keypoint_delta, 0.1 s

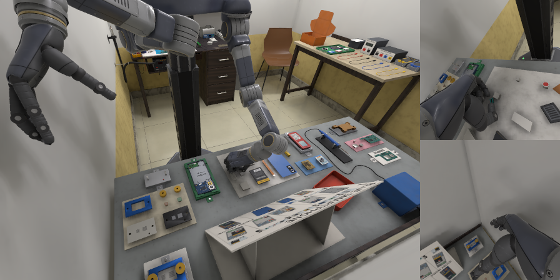R -216 183 262, 54 82 -21, -55 15 -82, 96, tips 15 -12 123, 21 106 124, 4 106 125, -13 107 122, -28 104 102. L 114 650 514, -3 100 1, 96 3 -27, 7, tips 18 -31 106, 18 -63 108, 6 -43 74, -10 -40 66, -21 -39 59. Base. Camera 654, 0 68 73, 100 -1 0

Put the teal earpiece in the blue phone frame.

R500500500 L500503500496500500505500498t500500500i500500500m500500501r500500501l500500500 B500500500
